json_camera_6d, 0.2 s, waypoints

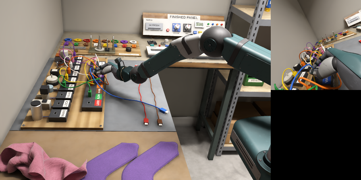R -189 -78 1203, -96 27 13, -3 -50 86, 0, tips 17 38 124, 16 57 125, 6 43 75. Base. Camera 608, 6 -87 -49
{"arm": {"position": [-0.189, -0.078, 1.203], "rotation": [-0.293, -0.823, -0.487, -0.025, -0.502, 0.864], "gripper": 0.000, "thumb": [0.017, 0.038, 0.124], "index": [0.016, 0.057, 0.125], "middle": [0.006, 0.043, 0.075]}, "base": [0.000, 0.000, 0.000]}

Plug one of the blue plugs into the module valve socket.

{"arm": {"position": [-0.190, -0.066, 1.210], "rotation": [-0.301, -0.823, -0.482, -0.025, -0.498, 0.867], "gripper": 0.000, "thumb": [0.014, 0.037, 0.124], "index": [0.016, 0.057, 0.125], "middle": [0.006, 0.043, 0.074]}, "base": [0.000, 0.000, 0.000]}
